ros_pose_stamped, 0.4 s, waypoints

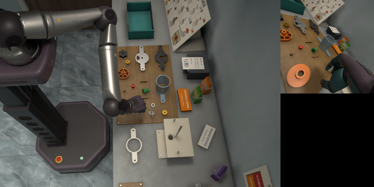R 457 -98 87, 1 1 -100, 85 52 1, 17, tips 15 25 125, 15 69 126, 7 43 74, -9 40 66, -21 39 59. Base. Camera 437 -541 1163, 4 43 -90, 100 -6 1
pose: {position: {x: 0.4574, y: -0.0983, z: 0.0869}, orientation: {x: 0.488, y: 0.873, z: 0.007, w: 0.002}}
gripper: {position: 0.0167}
thumb: {thumb_x: 0.0151, thumb_y: 0.0245, thumb_z: 0.1246}
index: {index_x: 0.0155, index_y: 0.0694, index_z: 0.1257}
middle: {middle_x: 0.0067, middle_y: 0.0431, middle_z: 0.0741}
ring: {ring_x: -0.0094, ring_y: 0.0403, ring_z: 0.0661}
little: {little_x: -0.0210, little_y: 0.0388, little_z: 0.0595}
base: {forward: 0.0000, left: 0.0000, turn_left: 0.000}

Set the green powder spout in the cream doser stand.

pose: {position: {x: 0.4684, y: -0.0427, z: 0.0854}, orientation: {x: 0.273, y: 0.958, z: -0.017, w: 0.087}}
gripper: {position: 0.0166}
thumb: {thumb_x: 0.0150, thumb_y: 0.0246, thumb_z: 0.1246}
index: {index_x: 0.0154, index_y: 0.0695, index_z: 0.1257}
middle: {middle_x: 0.0067, middle_y: 0.0432, middle_z: 0.0742}
ring: {ring_x: -0.0094, ring_y: 0.0403, ring_z: 0.0662}
little: {little_x: -0.0211, little_y: 0.0392, little_z: 0.0599}
base: {forward: -0.0002, left: -0.0002, turn_left: 0.000}
